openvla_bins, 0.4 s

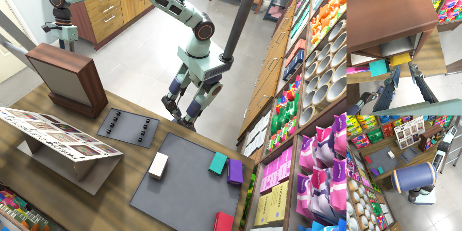R -537 -272 918, -19 81 55, -93 -32 16, 30. Base. Camera 1656, 7 -57 -82

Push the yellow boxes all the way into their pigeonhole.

125 133 124 128 128 128 56 128 128 128
